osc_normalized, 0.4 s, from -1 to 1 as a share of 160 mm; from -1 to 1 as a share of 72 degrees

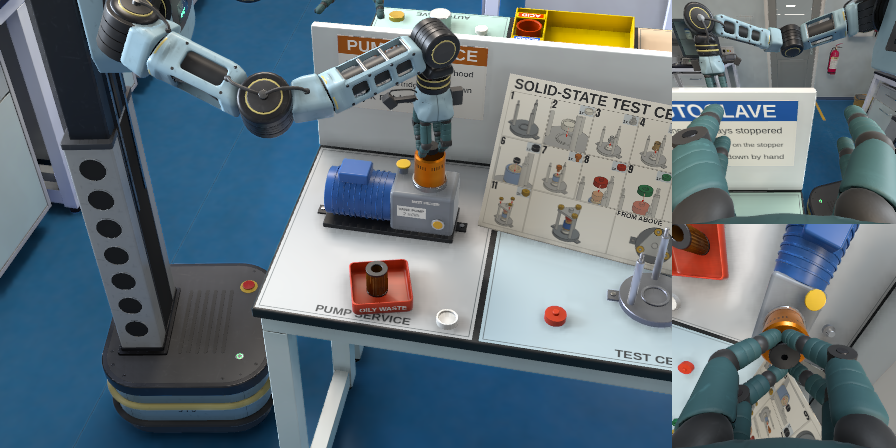R 594 -251 993, -1 0 -100, -17 98 0, 0, tips 19 -10 130, 19 5 129, -19 11 130, -19 -3 129. L 441 110 1093, -22 -97 -11, -98 22 -1, 112, tips 19 66 131, 19 -66 131, -19 -66 131, -19 66 131. Base. Camera 503 -1634 2050, -5 74 -67, 100 3 -5

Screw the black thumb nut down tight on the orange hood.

[0.000, 0.000, 0.000, 0.000, 0.000, 0.000, 0.57, 0.000, -0.103, 0.016, 0.000, 0.112, 0.019, 0.000, 0.105, 0.019, 0.000, -0.125, 0.022, 0.000, 0.000, 0.000, 0.000, 0.000, 0.000, -1.00, 0.000, 0.000, 0.000, 0.000, 0.000, 0.000, 0.000, 0.000, 0.000, 0.000, 0.000, 0.000, 0.000, 0.000, 0.000]
